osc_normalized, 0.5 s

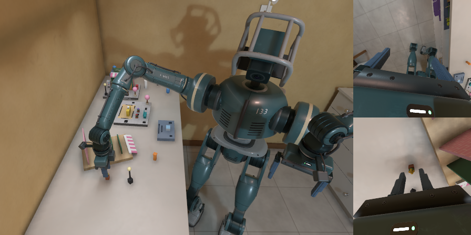R 455 -451 836, -1 1 -100, -86 -51 0, 36. L 359 211 1110, 0 0 -100, 0 -100 0, 110. Base. Camera 886 64 1624, -72 -34 -60, -47 88 7

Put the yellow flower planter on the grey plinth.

[0.007, 0.000, -0.140, 0.000, 0.000, 0.007, 0.35, 0.000, 0.000, 0.000, 0.000, 0.000, 0.000, -1.00, 0.000, 0.000, 0.000]
